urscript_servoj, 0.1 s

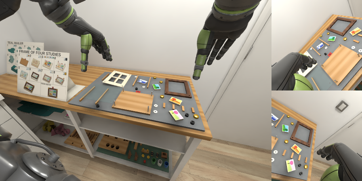R joints 133 11 -84 84 -84 98 -105, 420 28 325, 0 0 -100, 100 0 0, 96, tips 15 -12 123, 21 106 124, 4 106 125, -13 107 122, -28 104 102. L joints 15 118 28 111 115 -84 32, 336 340 307, 0 0 -100, -100 0 0, 96, tips 15 12 123, 21 -106 124, 4 -106 125, -13 -107 122, -28 -104 102. Torso joints 270. Base. Head 30 35. Camera 91 42 437, 71 41 -57, 50 -87 0
servoj([2.3278, 0.1880, -1.4638, 1.4747, -1.4737, 1.7083, -1.8409]) # right
rq_move(0) # right
set_thumb([0.015, -0.012, 0.123]) # right
set_index([0.021, 0.106, 0.124]) # right
set_middle([0.004, 0.106, 0.125]) # right
set_ring([-0.013, 0.107, 0.122]) # right
set_little([-0.028, 0.104, 0.102]) # right
servoj([0.2604, 2.0578, 0.4878, 1.9414, 2.0105, -1.4615, 0.5554]) # left
rq_move(0) # left
set_thumb([0.015, 0.012, 0.123]) # left
set_index([0.021, -0.106, 0.124]) # left
set_middle([0.004, -0.106, 0.125]) # left
set_ring([-0.013, -0.107, 0.122]) # left
set_little([-0.028, -0.104, 0.102]) # left
set_torso([0.270])
set_base([0.000, 0.000, 0.0000])
set_head([0.5244, 0.6121])

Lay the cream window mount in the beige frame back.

servoj([2.3230, 0.1802, -1.4675, 1.4621, -1.4768, 1.7056, -1.8480]) # right
servoj([0.2508, 2.0573, 0.4853, 1.9347, 2.0077, -1.4562, 0.5499]) # left
set_base([0.026, 0.019, 0.0429])
